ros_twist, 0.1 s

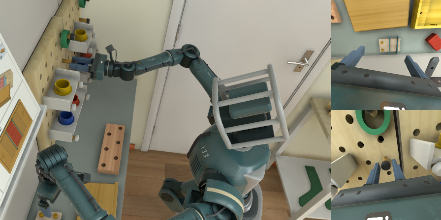R 699 -133 366, 97 26 1, 26 -97 0, 32. L 511 328 243, 0 0 -100, 0 100 0, 110. Base. Camera 228 693 1133, 6 -69 -72, -94 -28 18

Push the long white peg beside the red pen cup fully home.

right_twist: {linear: {x: -0.188, y: -0.048, z: 0.001}, angular: {x: 0.00, y: 0.00, z: 0.00}}
right_gripper: {position: 0.032}
left_twist: {linear: {x: 0.000, y: 0.000, z: 0.000}, angular: {x: 0.00, y: 0.00, z: 0.00}}
left_gripper: {position: 0.110}
cmd_vel: {linear: {x: 0.000, y: 0.000}, angular: {z: 0.00}}
